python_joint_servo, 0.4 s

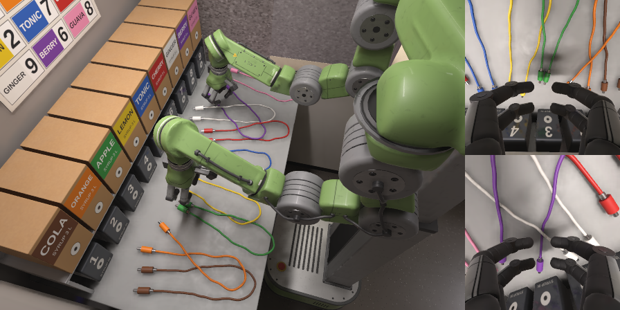R joints 7 -9 59 61 129 132 63, 526 -264 913, 9 -6 -99, 49 87 0, 23, tips 18 -20 130, 18 19 131, -18 20 131, -18 -19 131. L joints -3 -24 81 64 116 153 28, 480 180 998, 10 0 -99, 0 100 0, 24, tips 18 20 131, 18 -20 131, -18 -20 131, -18 20 131. Torso joints 753. Base. Camera 221 503 1721, 19 -53 -83, -96 -27 -4
right.servo_j([0.122, -0.159, 1.022, 1.067, 2.250, 2.304, 1.105])
right.gripper.move(0.023)
right.move_thumb(0.018, -0.020, 0.130)
right.move_index(0.018, 0.019, 0.131)
right.move_middle(-0.018, 0.020, 0.131)
right.move_ring(-0.018, -0.019, 0.131)
left.servo_j([-0.044, -0.426, 1.419, 1.114, 2.024, 2.664, 0.494])
left.gripper.move(0.024)
left.move_thumb(0.018, 0.020, 0.131)
left.move_index(0.018, -0.020, 0.131)
left.move_middle(-0.018, -0.020, 0.131)
left.move_ring(-0.018, 0.020, 0.131)
torso.move(0.753)
base.move(0.000, 0.000, 0.000)

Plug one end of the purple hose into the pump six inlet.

right.servo_j([0.131, -0.105, 0.934, 1.063, 2.289, 2.232, 1.230])
right.move_index(0.018, 0.020, 0.131)
right.move_ring(-0.018, -0.020, 0.131)
left.servo_j([-0.044, -0.426, 1.419, 1.113, 2.024, 2.664, 0.494])
left.move_thumb(0.018, 0.021, 0.131)
left.move_index(0.018, -0.019, 0.130)
left.move_middle(-0.018, -0.019, 0.130)
left.move_ring(-0.018, 0.020, 0.130)
